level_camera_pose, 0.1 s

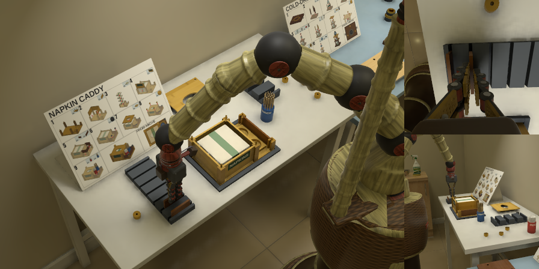R -91 1382 959, 0 100 0, -64 0 77, 5. Base. Camera 1447, 0 75 66, 100 0 0
R477846490500600500436500577005 B500500500

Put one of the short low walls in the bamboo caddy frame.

R480834493499600500436500577000
